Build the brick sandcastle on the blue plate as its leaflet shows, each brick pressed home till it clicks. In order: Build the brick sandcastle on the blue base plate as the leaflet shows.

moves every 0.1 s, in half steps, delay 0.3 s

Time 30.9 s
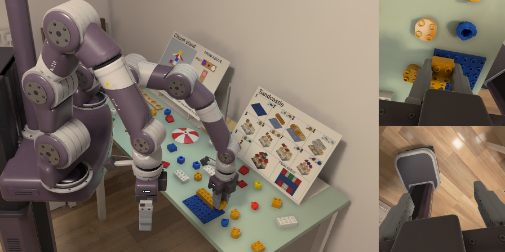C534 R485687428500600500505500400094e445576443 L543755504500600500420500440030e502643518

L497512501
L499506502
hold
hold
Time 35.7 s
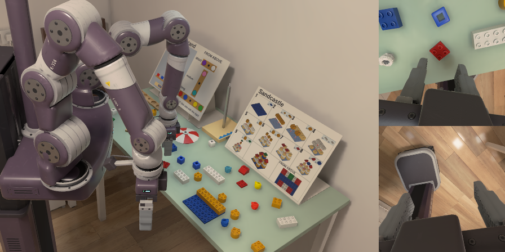C534 R485687428500600500505500400094e445575443 L491745567500600499525499403044e492618569

L415498595504452502500
L415498595504450502500
L416498596502450501500
L416500596501450503500
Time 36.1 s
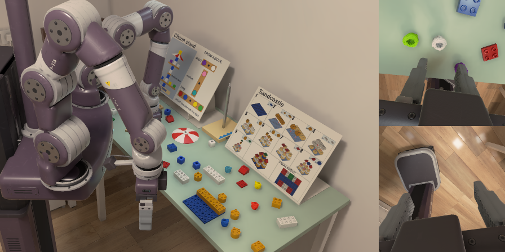C534 R485687428500600500505500400094e445575443 L473745588500600498558498419044e476619593

L415498593501450503500
L417498594502450501500
L417498594502450501500
L419498595502450501500
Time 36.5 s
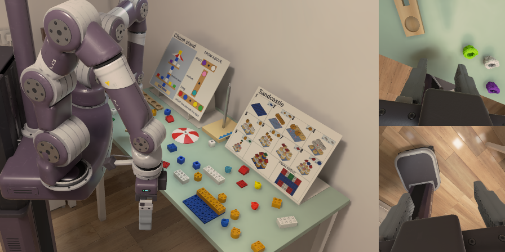C534 R485687428500600500505500400094e445575443 L455746608500600499583499445044e454619608

L415498593502450501500
L415498595502452501500
L415498595502452501500
L419502590502452501500
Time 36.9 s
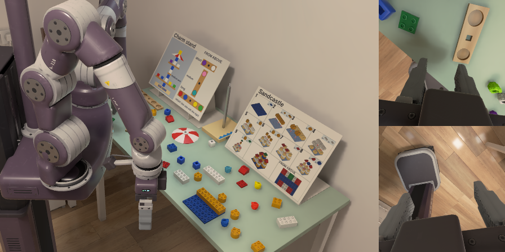C534 R485687428500600500505500400094e445575443 L438746629500600499598499479044e436620615

L425508582502454501500
L446522559501462503500
L469534534501470503500
L486526516
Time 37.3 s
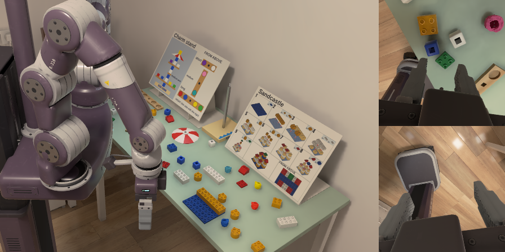C534 R485687428500600500505500400094e445575443 L421746649501600499599499514044e422626618

L496508505504494502500
hold
hold
hold
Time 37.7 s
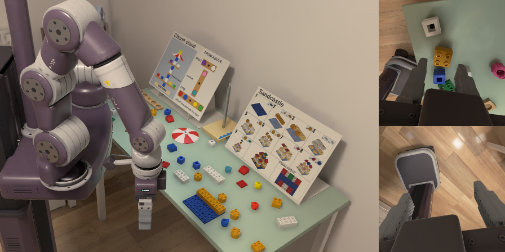C534 R485687428500600500505500400094e445575443 L413752658500600499594500535044e417636620

hold
L501500498
L502500496
L502498496
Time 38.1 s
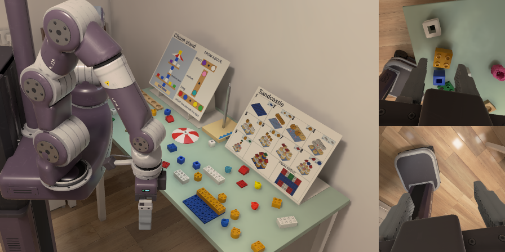C534 R485687428500600500505500400094e445575443 L413752658500600500593500536044e417636620

hold
hold
hold
L502514496498498499500
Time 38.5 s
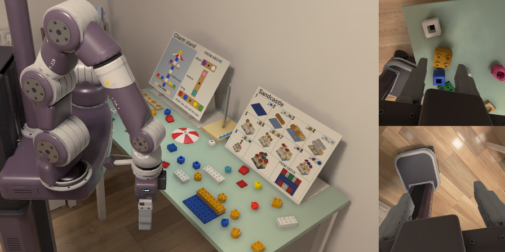C534 R485687428500600500505500400094e445575443 L413752658500600500593500536044e417636620

L504530495498496499500
L503538497
L503540499
L501532498
L501522498
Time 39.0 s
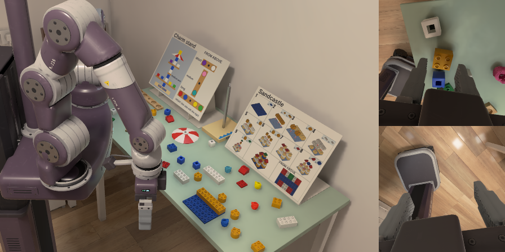C534 R485687428500600500505500400094e445575443 L413755658500600499593500537044e417639621

hold
hold
L499498497
L499498497502500501460
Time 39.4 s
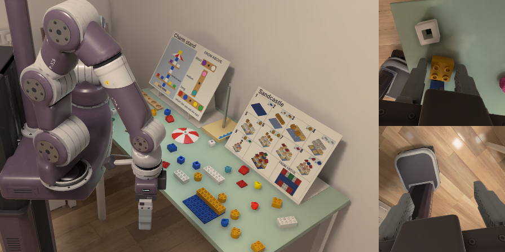C534 R485687428500600500505500400094e445575443 L414762658500600499593500537044e417646622

L501498498502500501460
L501498498500500500469
L501498498
L500494500
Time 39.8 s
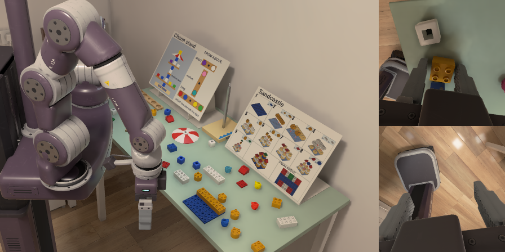C534 R485687428500600500505500400094e445575443 L414763657500600500593500537031e417646622

L500472500
L501446498
L501430498
L501430498
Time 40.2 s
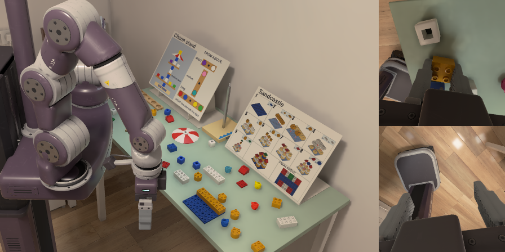C534 R485687428500600500505500400094e445575443 L414763657500600499593500537030e417646622

L499454497
L499482497
hold
hold
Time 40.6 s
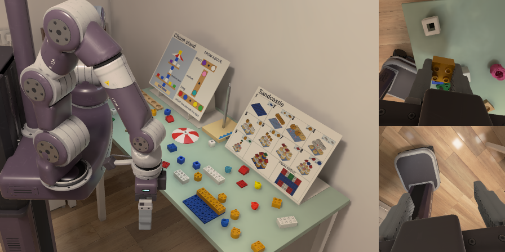C534 R485687428500600500505500400094e445575443 L414750658500600500593500537030e418634620

L519488473500508500500
L541480444500516500500
L559484419500520500500
L568492406498522499500
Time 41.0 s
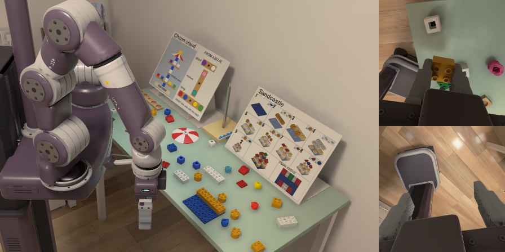C534 R485687428500600500505500400094e445575443 L414748658500600499593500537030e417633620

L570498400498524499500
L573500399498526499500
L573500399498526499500
L572498397498524499500
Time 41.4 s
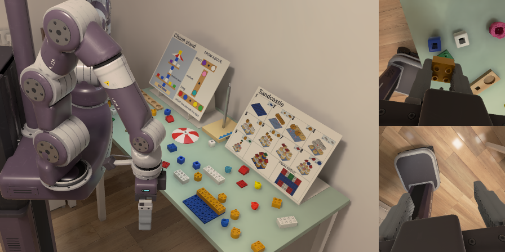C534 R485687428500600500505500400094e445575443 L423745645500600500596500526030e425623617

L573498395499524497500
L572500397500524500500
L573500395500524500500
L571500394498526499500
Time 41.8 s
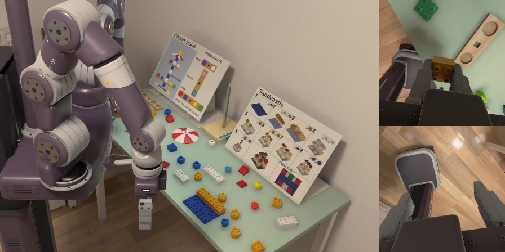C534 R485687428500600500505500400094e445575443 L440745621500600500600500506030e438619612

L572498397499526497500
L572500397499524497500
L572500397497524497500
L572498397497526497500
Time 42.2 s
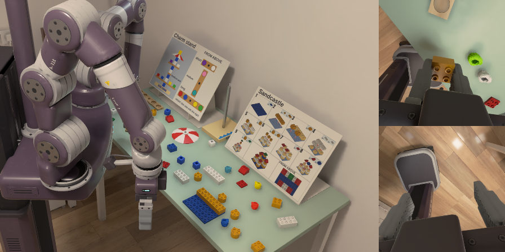C534 R485687428500600500505500400094e445575443 L455745599499600500599501487030e458618604

L572498397497526497500
L572500397496524498500
L572500397498524499500
L572498397499526497500
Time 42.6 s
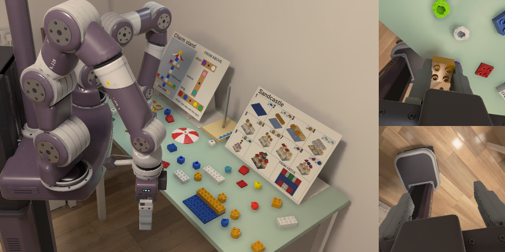C534 R485687428500600500505500400094e445575443 L470745578499600501595501469030e480619585

L569498398496526498500
L571498398496524498500
L571498398496524498500
L570498400498526499500
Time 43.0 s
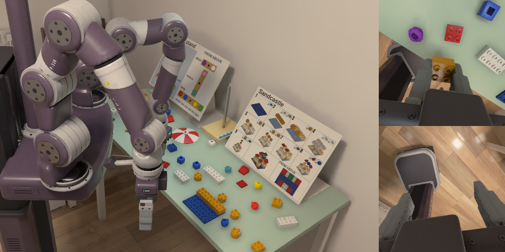C534 R485687428500600500505500400094e445575443 L486745556499600501588501452030e494619557

L570500400498526499500
L570502400499524497500
L566508405499524497500
L560516413498522499500
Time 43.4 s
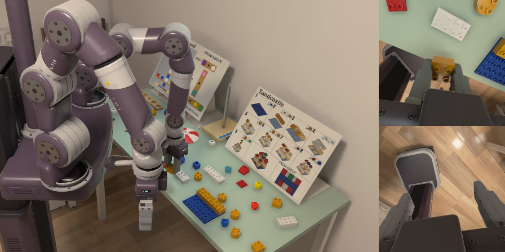C534 R485687428500600500505500400094e445575443 L501745534499600500578501437030e496618535

L540534441498518499500
L520548472498514499500
L506534492498508499500
L500512500
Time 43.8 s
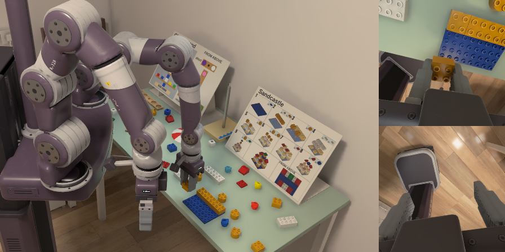C534 R485687428500600500505500400094e445575443 L514747517500600501567500426030e496623521

L497500501
hold
hold
hold
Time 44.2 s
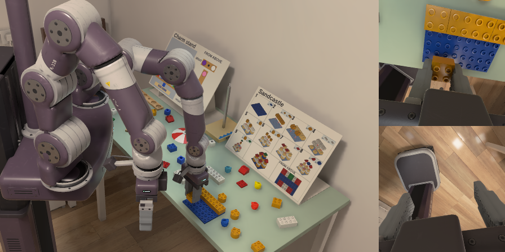C534 R485687428500600500505500400094e445575443 L518754511500600500560500420030e498630518

hold
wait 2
L496510505
L495522506
L497524505
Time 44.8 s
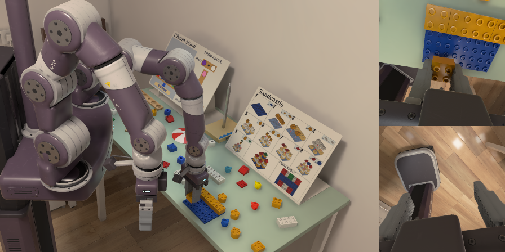C534 R485687428500600500505500400094e445575443 L518754511500600500561500420030e498630518

L499520502500502500500
L500514500
L497510501500500500500
hold
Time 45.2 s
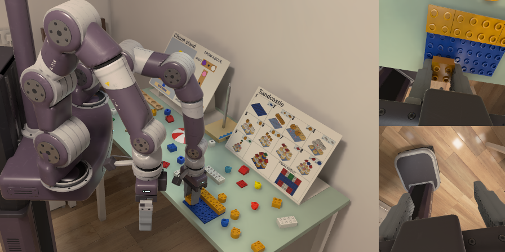C534 R485687428500600500505500400094e445575443 L517758511499600500561500420030e499634518

hold
hold
L499494502
L500490500
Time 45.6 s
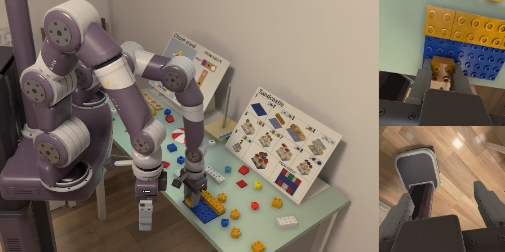C534 R485687428500600500505500400094e445575443 L517760511499600500560500420030e499636518

hold
L498498499
L497504501
L499508502
hold
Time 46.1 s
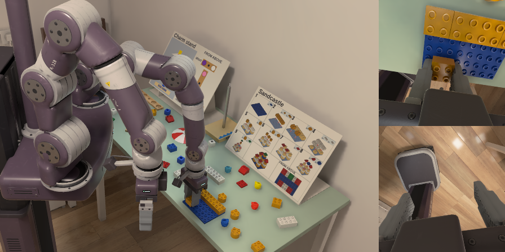C534 R485687428500600500505500400094e445575443 L518759511499600500560500420030e499635518

hold
hold
L497506501
L496512500
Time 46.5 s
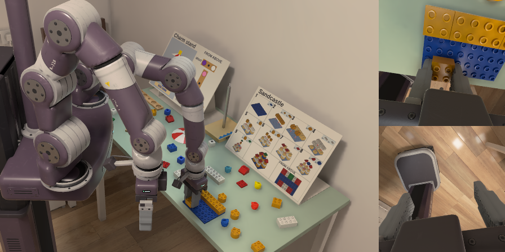C534 R485687428500600500505500400094e445575443 L518761511499600500560501420030e499636518

L496516500
L496516500
L495516502
hold
hold
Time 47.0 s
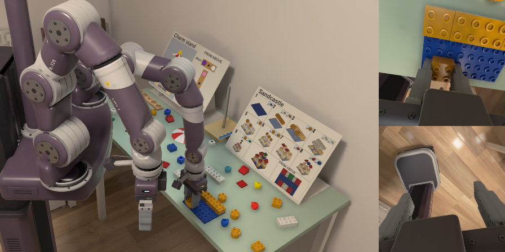C534 R485687428500600500505500400094e445575443 L518761511500600500560500420030e499637518

L497508501500500500500
L497502501
L497500501
L497500501500500500511
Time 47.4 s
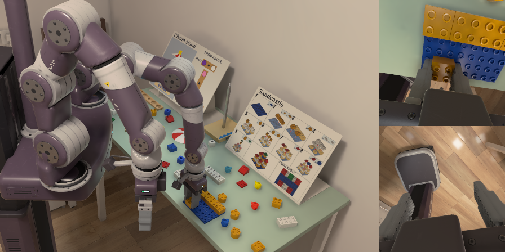C534 R485687428500600500505500400094e445575443 L518761511500600501560501420030e499637518

hold
hold
hold
hold
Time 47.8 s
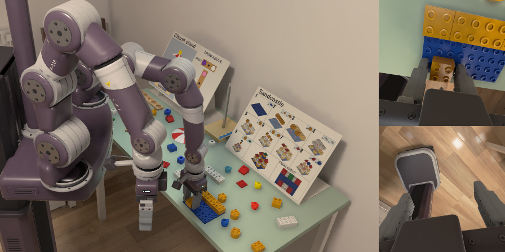C534 R485687428500600500505500400094e445575443 L518762511500600501560501420041e499637518

hold
L500462500
L498424504
L487404518
L474400537
L462408555
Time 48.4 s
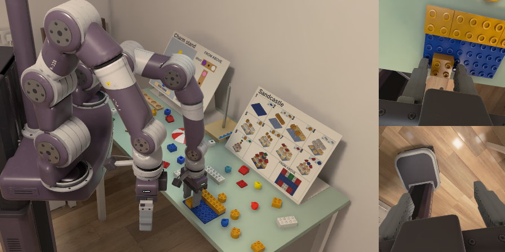C534 R485687428500600500505500400094e445575443 L518756511500600501560501420041e499635518

L450416570
L447420577
L444420578
L444422578
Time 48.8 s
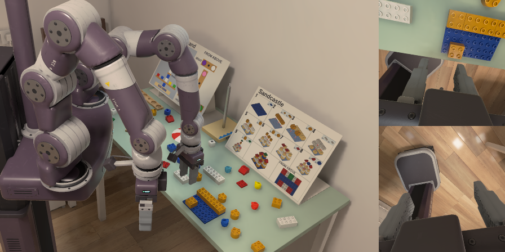C534 R485687428500600500505500400094e445575443 L513738518501600500560500420041e493615524

L444422578
L444420578
L444420578
L444422578
